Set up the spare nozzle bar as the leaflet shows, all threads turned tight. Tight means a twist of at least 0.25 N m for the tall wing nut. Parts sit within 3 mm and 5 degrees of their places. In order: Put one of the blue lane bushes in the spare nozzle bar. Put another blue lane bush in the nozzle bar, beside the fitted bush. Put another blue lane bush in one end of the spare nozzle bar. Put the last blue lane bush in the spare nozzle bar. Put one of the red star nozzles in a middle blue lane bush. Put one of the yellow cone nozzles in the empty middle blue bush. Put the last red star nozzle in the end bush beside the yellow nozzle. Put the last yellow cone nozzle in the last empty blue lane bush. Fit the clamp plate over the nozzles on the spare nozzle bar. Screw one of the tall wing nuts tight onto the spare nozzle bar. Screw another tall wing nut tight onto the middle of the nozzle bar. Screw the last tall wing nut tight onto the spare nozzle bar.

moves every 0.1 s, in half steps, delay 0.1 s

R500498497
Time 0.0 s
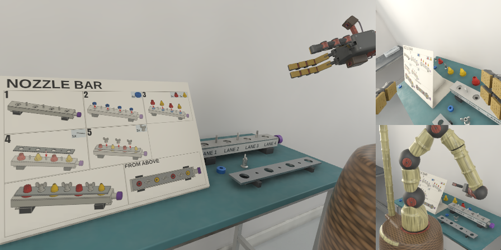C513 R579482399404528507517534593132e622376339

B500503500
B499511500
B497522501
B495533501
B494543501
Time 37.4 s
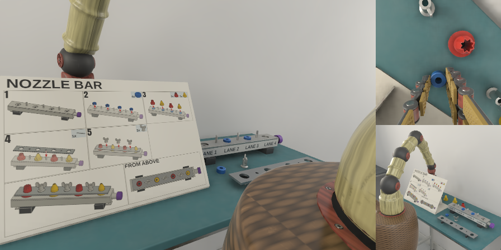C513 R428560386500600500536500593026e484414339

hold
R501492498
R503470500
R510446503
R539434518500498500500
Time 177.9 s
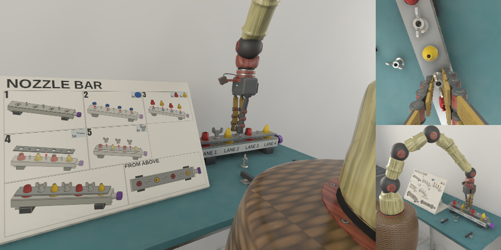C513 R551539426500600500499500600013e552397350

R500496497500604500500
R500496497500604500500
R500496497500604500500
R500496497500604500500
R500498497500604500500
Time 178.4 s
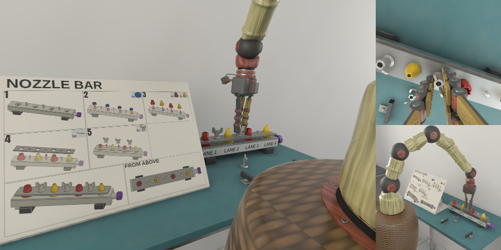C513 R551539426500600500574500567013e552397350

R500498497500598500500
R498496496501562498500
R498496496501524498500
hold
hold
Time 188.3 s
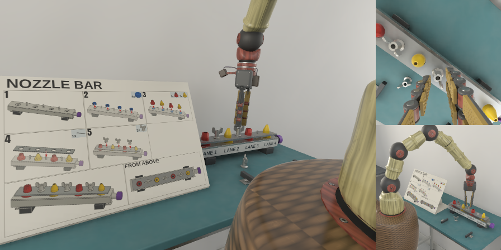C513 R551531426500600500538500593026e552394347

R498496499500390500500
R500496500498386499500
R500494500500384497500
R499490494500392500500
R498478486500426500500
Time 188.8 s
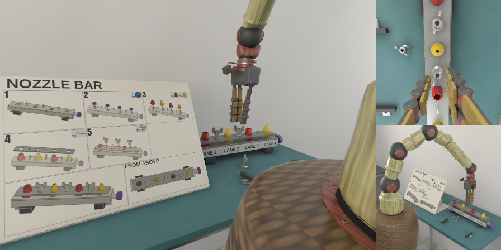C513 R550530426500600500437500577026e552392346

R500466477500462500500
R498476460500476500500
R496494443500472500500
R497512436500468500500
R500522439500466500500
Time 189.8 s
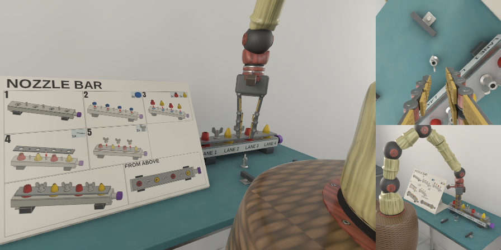C513 R550541403500600500404500526026e552390338

R503546487500488500500
R501524496500494500500
hold
R500496497
hold
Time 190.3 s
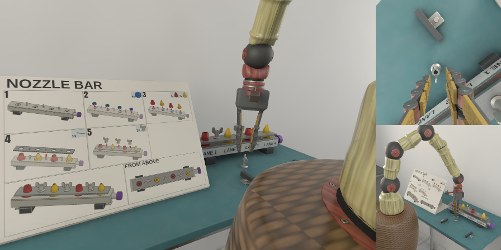C513 R551547402500600500402500520026e552393341

R500502497
R504520495
R507542491
R506554492
R502550497
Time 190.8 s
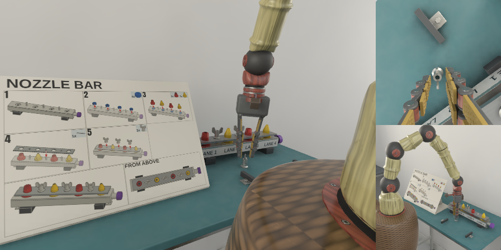C513 R552554401500600499402500520026e552396344

R500530497
hold
R500496497
hold
R501498498502500501482
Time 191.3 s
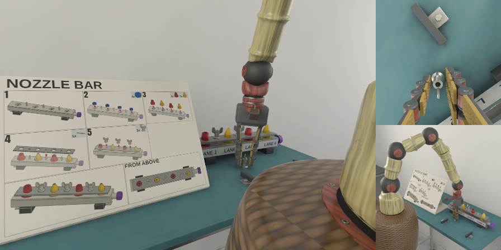C513 R552559400500600500402500520026e552400348

hold
R500496497500500500500
R500496497
hold
hold
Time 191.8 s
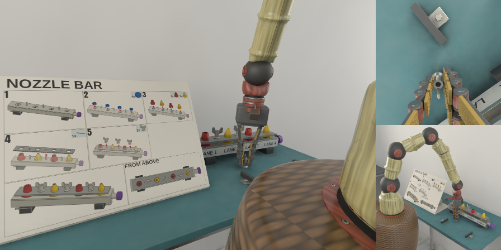C513 R552560401500600500402500520014e553400348

hold
hold
hold
hold
R500492497
R501470498500498500500
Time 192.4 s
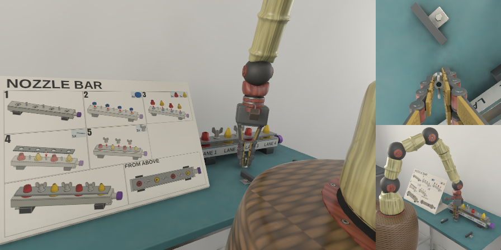C513 R552559401500600500402500520013e553400348

R502444501500496500500
R507426511500484500500
R512424517500470500500
R516432525500462500500
R517444526498460499500
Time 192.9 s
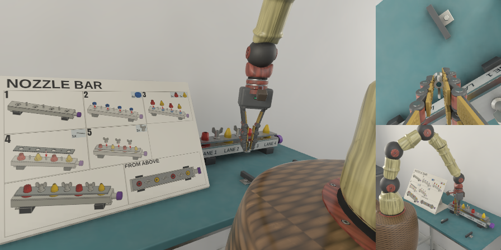C513 R553545403500600501400500505013e553392341

R518452529498460499500
R518454529500460500500
R519458531500460500500
R521460532501460498500
R522464533501460498500
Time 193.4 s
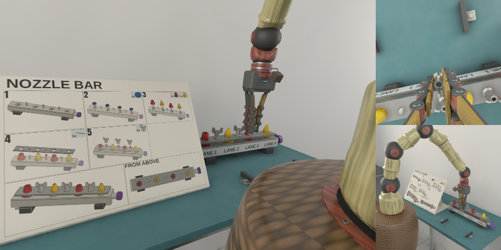C513 R558533411500600500405500469013e556389338

R521466537500462500500
R523470539500462500500
R526472541501460498500
R526476541501460498500
R526478541500460500500
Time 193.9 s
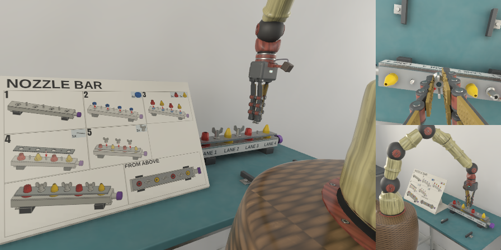C513 R565526422500600500422500437013e558389341

R526482544500462500500
R528486545501462498500
R523496541501462498500
R520504536503462500500
R512516520503468500500
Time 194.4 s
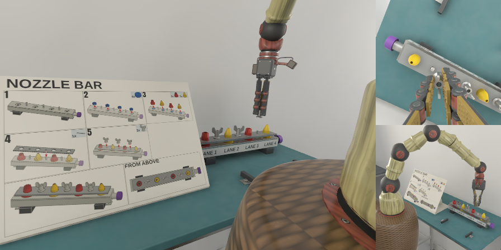C513 R571523434500600499449499414013e561393348

R507518508501478498500
R502510501501488498500
R498502499
hold
hold
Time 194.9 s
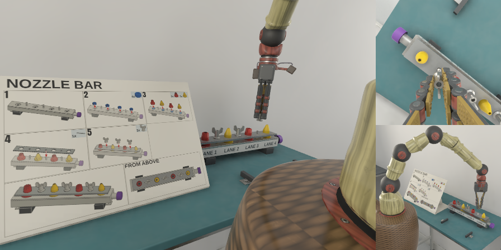C513 R573527436500600500461500408013e562396351

R500512497
R498528499
R497536498
R497530498
R498524496
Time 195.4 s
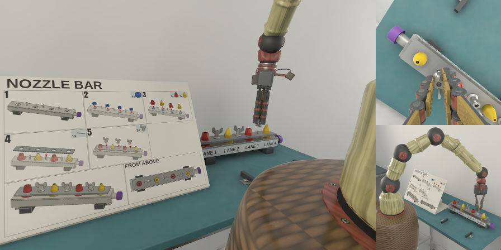C513 R573533436500600500461500408013e563399353

R498518496
R500512497
R500508497
R500506497
R500508497
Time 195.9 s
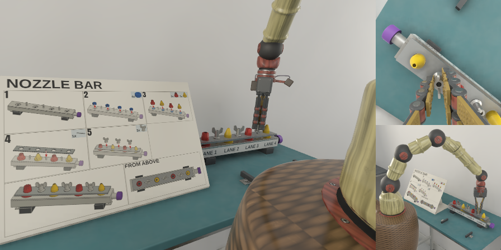C513 R573538436500600500461500408013e563401356

R500508497
R500508497
hold
hold
R500506497500516500500
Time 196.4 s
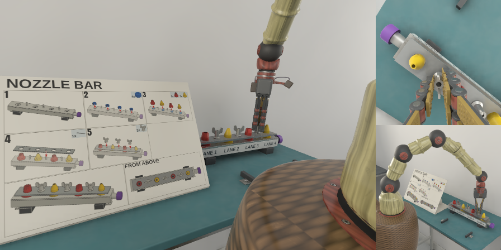C513 R573539436500600500461500408013e563402357

R498506496500536500500
R499506494500568500500
R499506494500598500500
R499506494500614500500
R499504494502616501500
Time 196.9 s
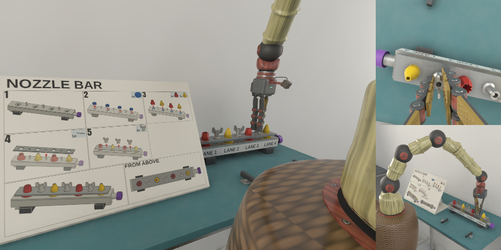C513 R573539436500600500419500442013e563402357

R498504496502616501500
R497504495502616501500
R497504495499616502500
R497504495499616502500
R497504495500616503500
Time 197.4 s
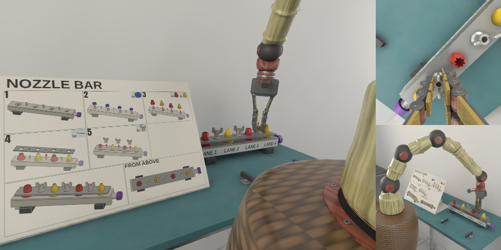C513 R573539436500600500408500540013e563402356

R495504496502616501500
R495504496500616500500
R497504498500616500500
R497504498502616501500
R497502498502616501500
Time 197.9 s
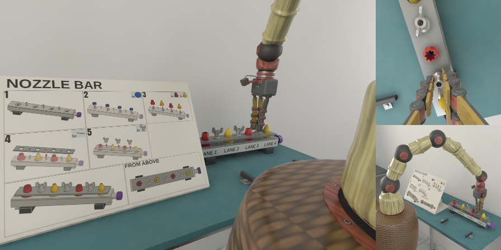C513 R572539436500600500498500600013e563403357

R497502498502616501500
R496502499502616501500
R497502500502616501500
R498502499502616501500
R498502499502618501500
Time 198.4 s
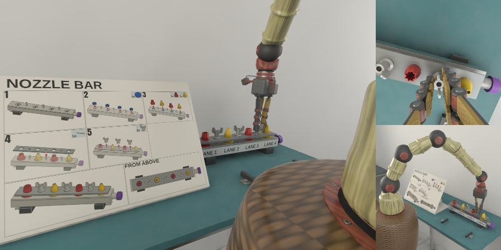C513 R572539436500600500579500561013e563403357

R498502499502610501500
R498502499502570501500
R498502499502528501500
hold
hold
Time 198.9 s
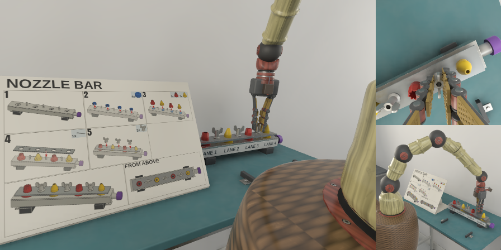C513 R572539436500600500600500503013e563403357

R498502499500500500512
Re500500510
hold
hold
hold
hold
